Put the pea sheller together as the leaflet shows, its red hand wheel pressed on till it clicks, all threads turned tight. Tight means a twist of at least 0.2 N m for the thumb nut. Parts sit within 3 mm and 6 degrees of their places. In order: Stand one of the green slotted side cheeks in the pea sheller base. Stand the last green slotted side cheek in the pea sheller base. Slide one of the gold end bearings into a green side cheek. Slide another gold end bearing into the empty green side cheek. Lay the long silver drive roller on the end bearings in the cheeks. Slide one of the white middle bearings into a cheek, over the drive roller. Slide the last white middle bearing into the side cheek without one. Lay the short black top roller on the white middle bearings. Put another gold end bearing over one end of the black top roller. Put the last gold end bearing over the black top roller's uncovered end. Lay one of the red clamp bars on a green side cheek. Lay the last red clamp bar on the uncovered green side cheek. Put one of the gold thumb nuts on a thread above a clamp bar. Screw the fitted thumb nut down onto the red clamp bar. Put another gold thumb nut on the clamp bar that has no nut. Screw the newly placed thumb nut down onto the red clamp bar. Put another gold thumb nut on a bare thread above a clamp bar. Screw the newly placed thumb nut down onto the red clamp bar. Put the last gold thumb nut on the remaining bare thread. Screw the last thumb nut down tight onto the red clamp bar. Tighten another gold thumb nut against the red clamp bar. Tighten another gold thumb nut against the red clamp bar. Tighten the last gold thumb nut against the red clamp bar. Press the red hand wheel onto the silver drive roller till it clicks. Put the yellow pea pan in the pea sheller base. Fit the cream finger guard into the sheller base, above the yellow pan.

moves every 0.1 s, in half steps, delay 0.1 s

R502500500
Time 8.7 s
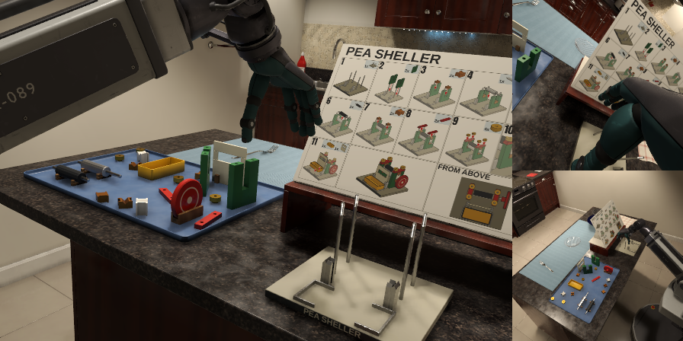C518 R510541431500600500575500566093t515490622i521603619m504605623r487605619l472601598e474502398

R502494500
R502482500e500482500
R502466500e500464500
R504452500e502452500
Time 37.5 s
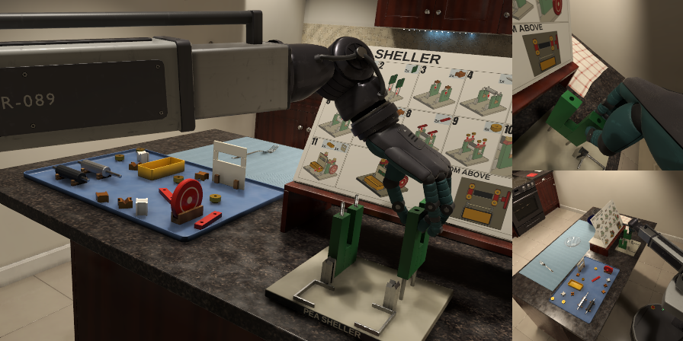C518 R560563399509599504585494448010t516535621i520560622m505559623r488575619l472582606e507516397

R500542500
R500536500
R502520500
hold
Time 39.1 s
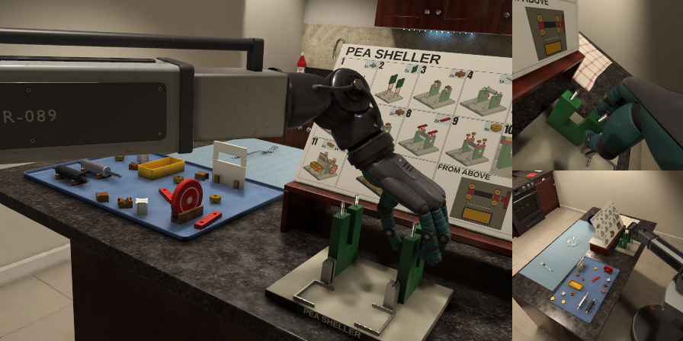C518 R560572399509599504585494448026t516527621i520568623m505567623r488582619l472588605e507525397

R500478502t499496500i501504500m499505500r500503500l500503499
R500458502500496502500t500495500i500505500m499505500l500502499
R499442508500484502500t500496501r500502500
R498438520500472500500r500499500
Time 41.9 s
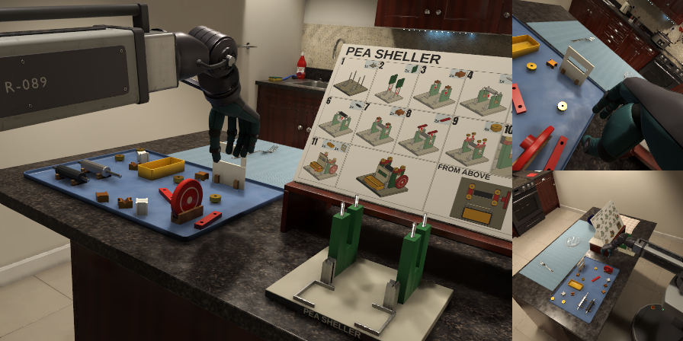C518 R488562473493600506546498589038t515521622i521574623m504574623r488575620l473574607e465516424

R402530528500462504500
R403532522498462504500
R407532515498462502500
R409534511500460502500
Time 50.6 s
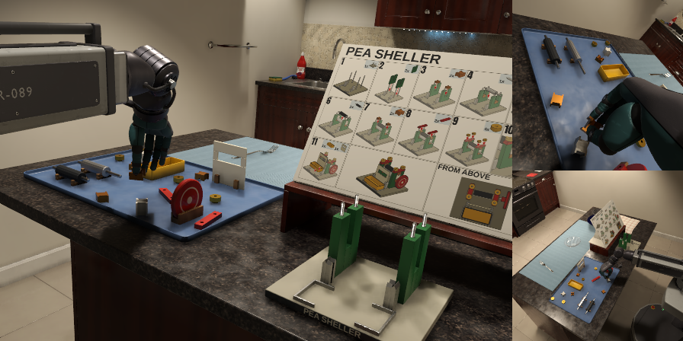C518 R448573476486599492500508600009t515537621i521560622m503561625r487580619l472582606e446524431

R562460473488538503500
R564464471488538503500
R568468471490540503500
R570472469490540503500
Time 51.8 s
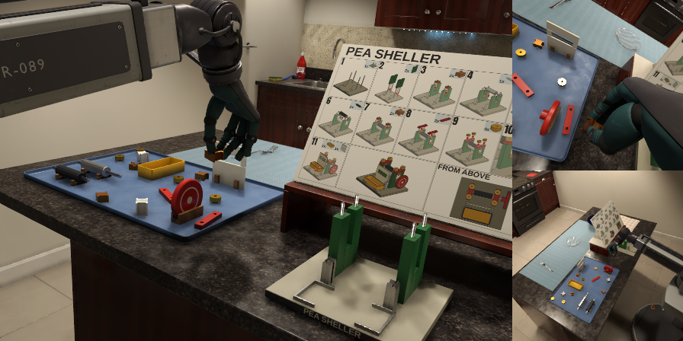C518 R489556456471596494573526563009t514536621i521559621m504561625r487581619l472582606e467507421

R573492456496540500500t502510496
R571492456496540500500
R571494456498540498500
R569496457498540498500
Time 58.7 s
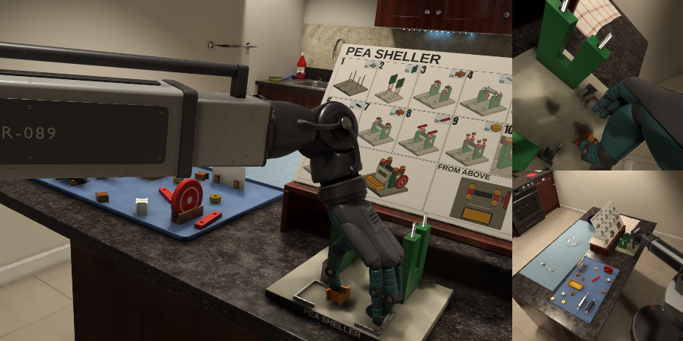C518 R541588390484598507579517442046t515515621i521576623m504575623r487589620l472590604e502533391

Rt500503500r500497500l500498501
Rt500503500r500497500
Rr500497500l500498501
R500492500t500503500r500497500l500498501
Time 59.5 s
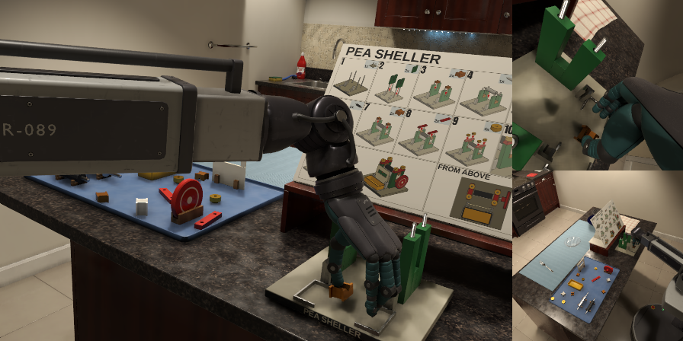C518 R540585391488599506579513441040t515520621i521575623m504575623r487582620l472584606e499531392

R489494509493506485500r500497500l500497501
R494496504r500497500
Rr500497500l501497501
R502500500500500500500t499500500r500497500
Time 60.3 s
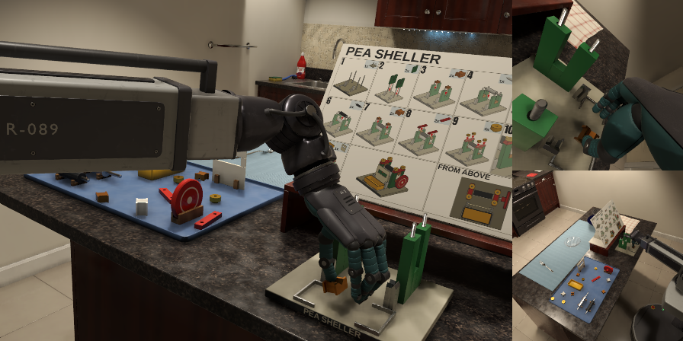C518 R538584392499600501577501437040t515521622i521575623m504575623r487576620l472578607e492532395

R495510512t500499500
R495510510l500499500
R499512508
R502512504
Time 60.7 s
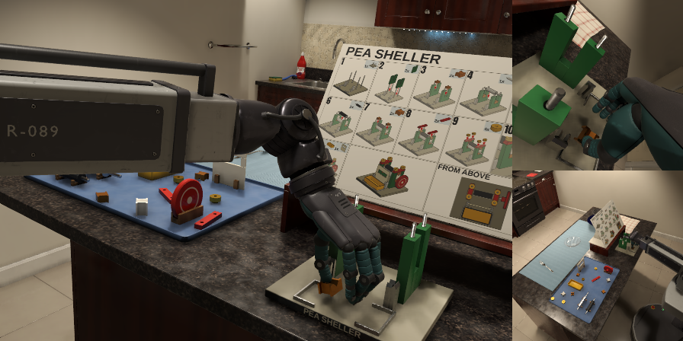C518 R537586394499600501577501437040t515520622i521575623m504575623r487576620l473577607e491534397

R504508504l500501500
R504502504
R504498506
R504500506l500499500
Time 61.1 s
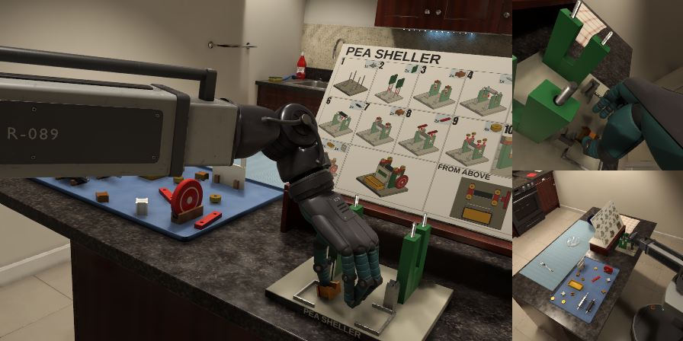C518 R537587395499600501578501437041t515520622i521575623m504575623r487576620l472577607e492535398

R506500506t501499500l500499500
hold
R502496504l500499500
R502490502t503500501
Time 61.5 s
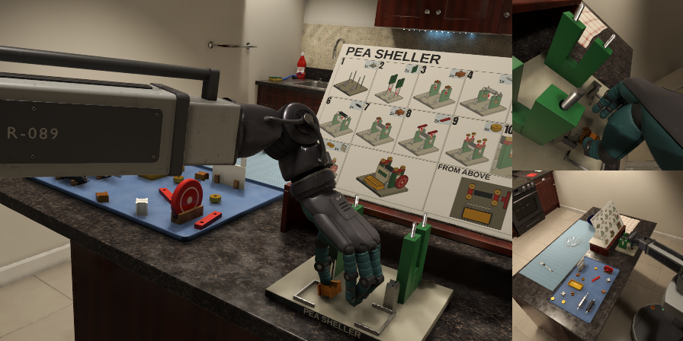C518 R538587396499600501578501437041t513519622i521575623m504575623r487576620l472576607e492535399

R502480498t504500501l501499500
R504478494
R502486496t502501500
hold
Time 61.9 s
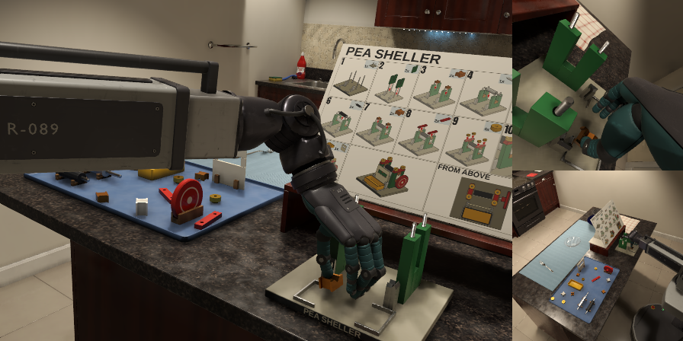C518 R538584396499600501578501437042t516519622i521575623m504575623r487576620l473575607e492532398

hold
hold
R500506496t499501500
R498510494
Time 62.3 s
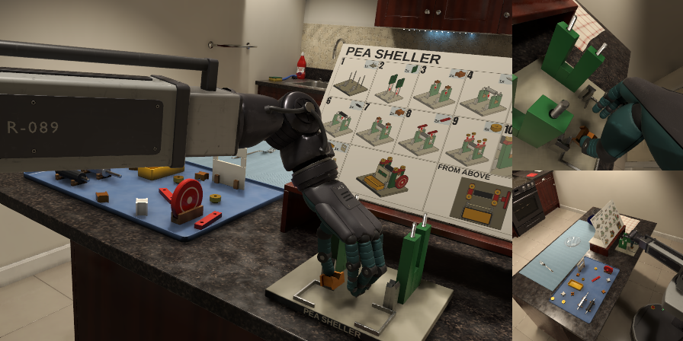C518 R538583396499600501578501437041t517519622i521575623m504575623r487576620l473575607e492532398

R498512494
R498512494t499500499
R500514498
R502512502
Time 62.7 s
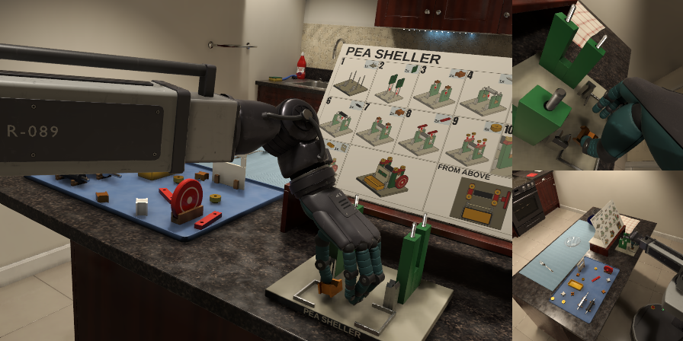C518 R537586394499600501577501437041t516520622i521575623m504575623r487576620l473575607e492534397

R504506506t499500500
R506502506
R506500506
R507500508
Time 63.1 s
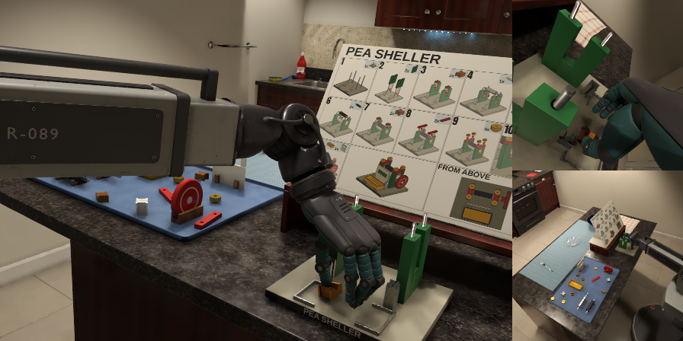C518 R538587395499600501578501437041t515519622i521575623m504575623r487576620l473575607e492535398

R507500508
R507500508
hold
Rt504500500
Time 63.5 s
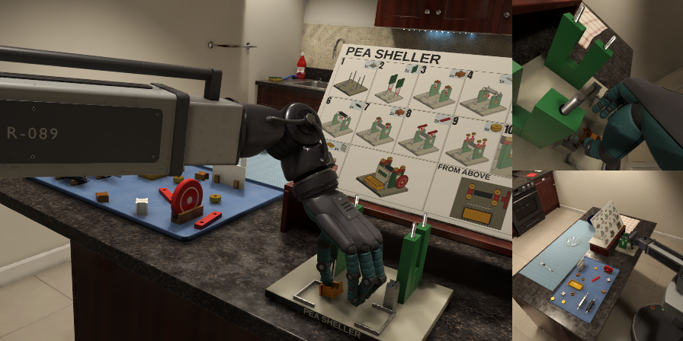C518 R538587396499600501578501437041t511520622i521575623m504575623r487576620l473575607e493535399

Rt505499500
Rt506499500
Rt507499501
R504500504t508499501
hold
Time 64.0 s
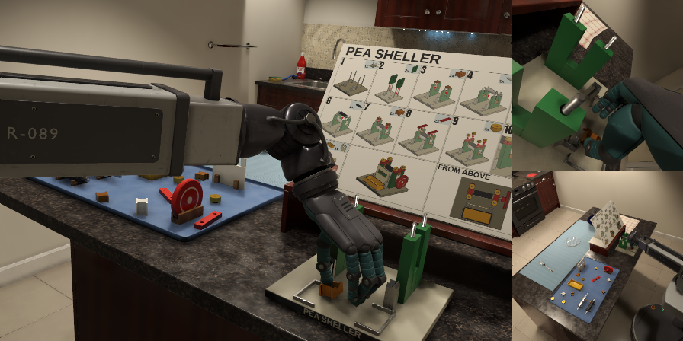C518 R538587396499600501578501437041t511519621i521575623m504575623r487576620l473575607e493535399

R504498506t509500500
R504498506t510500500
R506498506
R506498506t512499500
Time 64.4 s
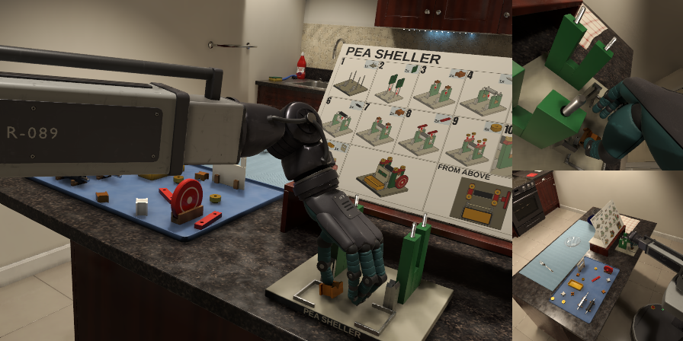C518 R539587396499600500578501437041t511520622i521575623m504575623r487576620l473575607e493535399

R504496506
Rt514500500
R504496506
Rt512502500
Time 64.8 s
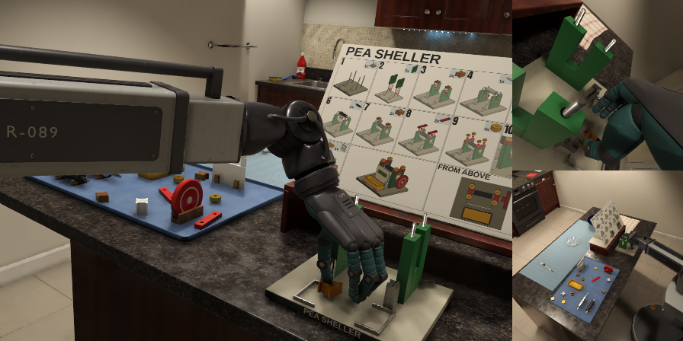C518 R539586397499600500578501437043t513518622i521575623m504575623r487576620l473575607e494534399

Rt497502500
Rt496502500
Rt495502500
Rt496501500
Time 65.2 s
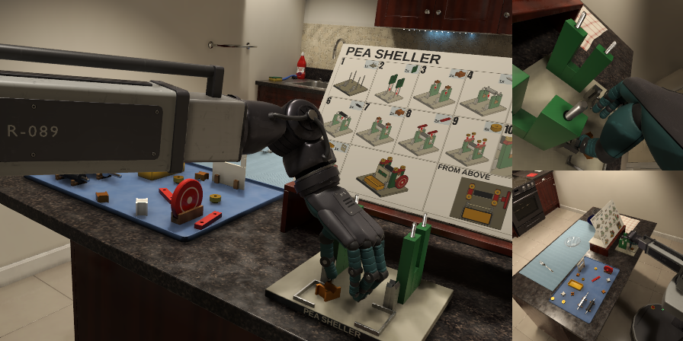C518 R539586397499600501578501437041t519520622i521575623m504575623r487576620l473575607e494534400

R500500500
R498492498t499500500
R494484496500498500500
R486484499498492500500
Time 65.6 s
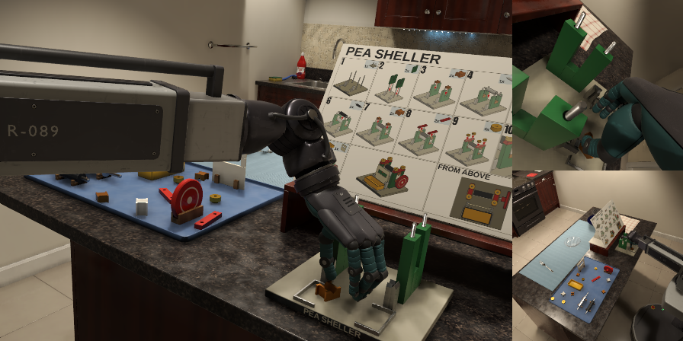C518 R539585397499600501578501437040t515520622i521575623m504575623r487576620l473575607e494534399

R478488502498486498500
R476490504500486498500
R478490504500486500500
R488494503500492500500
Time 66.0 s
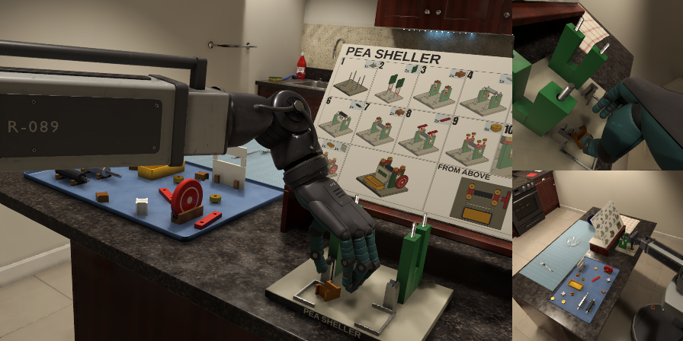C518 R535583397500600500582500443040t515520622i521575623m504575623r487576620l473575607e488532398

R496498502
hold
hold
R502504502500510500500t500501500i500499500m500498500r500498500l499498501
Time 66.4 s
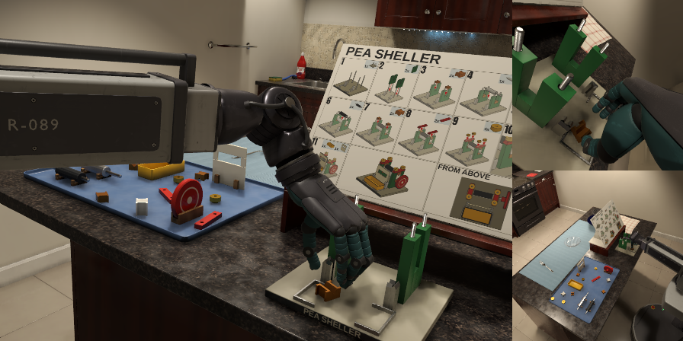C518 R533582397500600500584500446040t515520622i521575623m504575623r487576620l473575607e486531397

R502508502500520500500t500504500i500496500m500496500r500496500
R504512504500530502500t500501500i500499500m500499500
R504512504500536502500t500508499i500497500m500498500
R504514504500538500500t500501500i500500501
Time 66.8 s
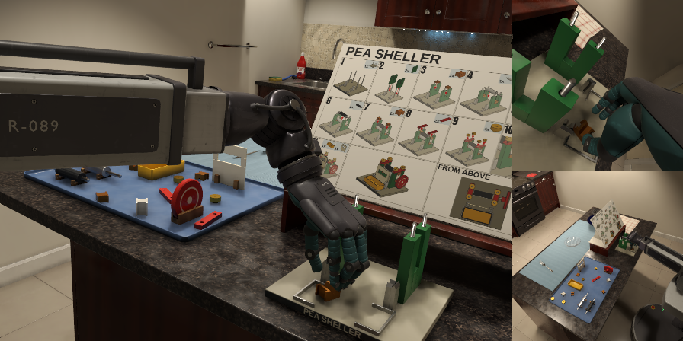C518 R533583398500600500574500433035t515523622i521573623m504573623r487572620l472573608e488532400

R504516502500538500500t500503500i500499500
R504518502500530502500t499498501i500499500
R504522502500522502500
R502524502
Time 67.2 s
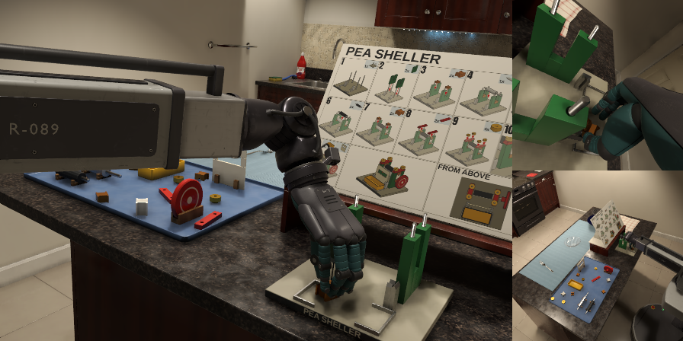C518 R534587398500600501556501417032t515525622i521572623m504571623r487572620l472573608e493534405

R500522502500504500500
R500514500
hold
Rt501500500
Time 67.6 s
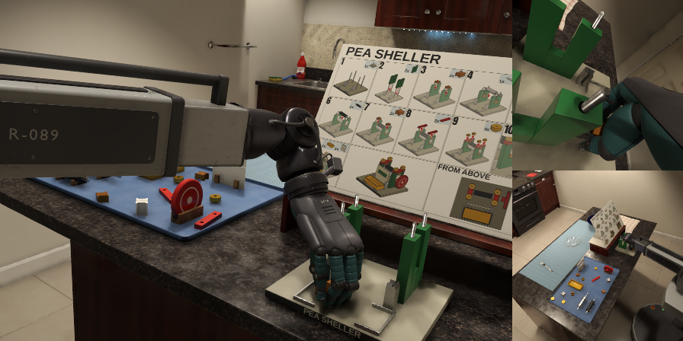C518 R534590398500600501553501415032t514524622i521571623m504571623r487572620l472573608e495538407

hold
Rt501503500i500497500m500498500r500498500
Rt501506500i500493500m500495500r500494500l500497500
hold
Rt500506499i500493499m500495500r500494500l500497500
Rt500506500i500493499m500495500r500494500l500496500
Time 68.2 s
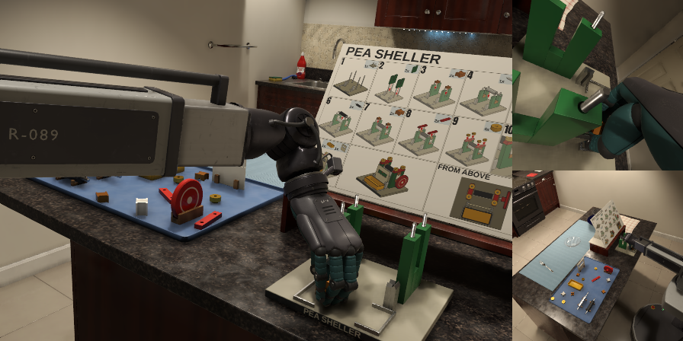C518 R534590398500600501553501415024t515527623i521566623m504567623r487567620l472571608e495538407

Rt500501500i500499500m500495500r500494500l500496500
Rm500495500r500494500l500496500
Rt501508497i500497499m500499499r500497500l500494500
Rt502519493i499490498m500497498l500494500
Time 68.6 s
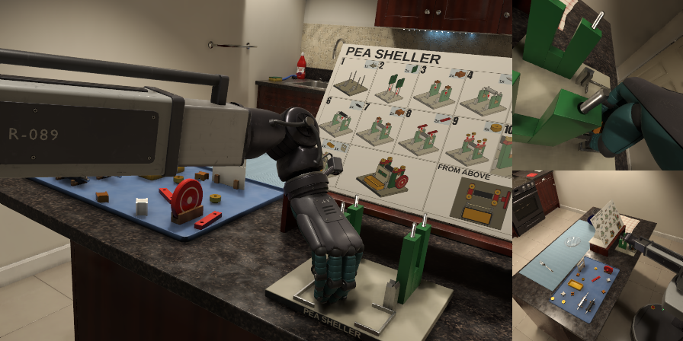C518 R534590398500600501553501415021t515528623i521564623m504563623r487560620l472566608e495538407

Rt503529488i499486496m501494497
Rt503528488i499484496m501492497
Ri500483495m501491496l500499500
hold
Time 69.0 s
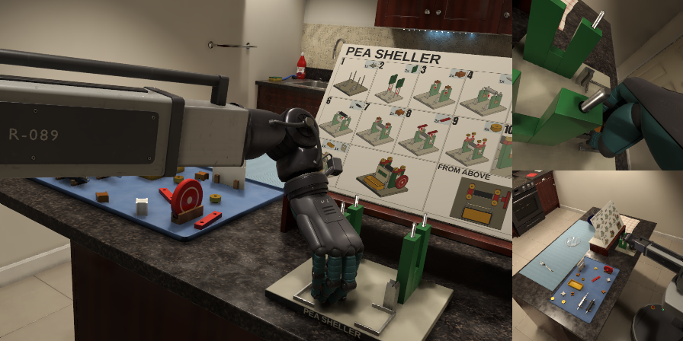C518 R534590398500600501553501415017t515532621i521564623m504564623r487558620l472561608e495538407

hold
Rr500505500l501505500
Ri498483495r501505500l500508500
Rr501505500l500509500
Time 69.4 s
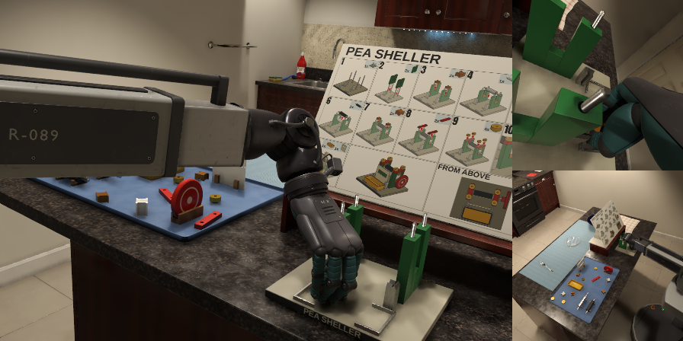C518 R534590398500600501553501415017t515532622i522563623m505564623r487560620l472561608e495538407

Ri499485496r501505500l500511500
Rr500506500l501511499
Rr500506500l500510499
Rr499507500l500508499
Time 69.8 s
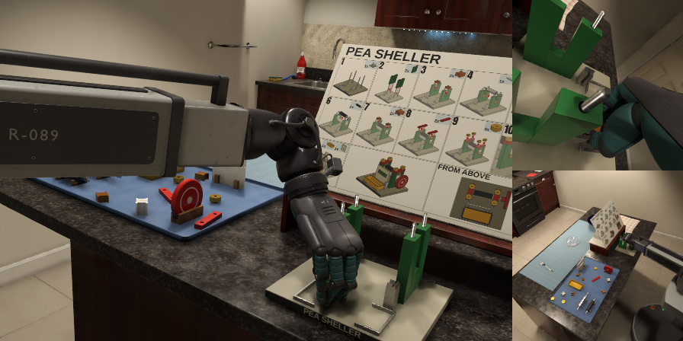C518 R534590398500600501553501415017t515532621i522564623m505564623r488567620l472575608e495538407

Rr499507500
hold
hold
R502484502
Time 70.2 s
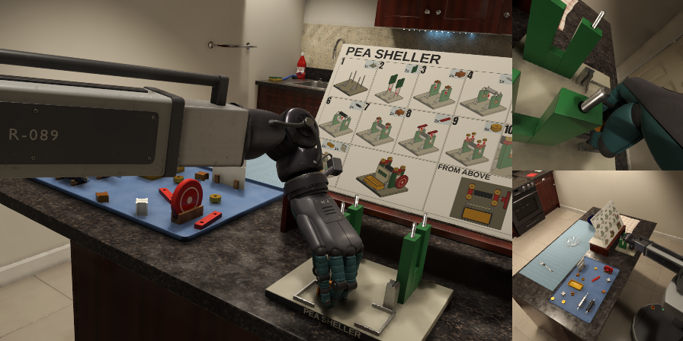C518 R534590398500600501553501415017t515532621i522564623m505564623r487575620l472582606e494538407

R502462502
R502442500
R502428500500498500500
R504414506498494498500
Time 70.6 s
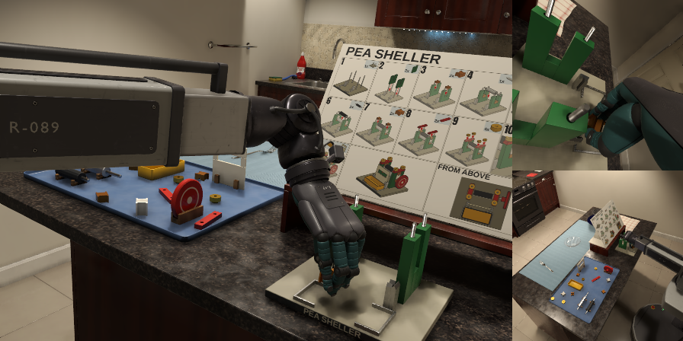C518 R534583398500600501553501415017t516532621i522564623m505565623r487576620l472582606e494532407

R507404517496490494500
R513404533495484490500
R516412551495480486500
R521436567493474483500
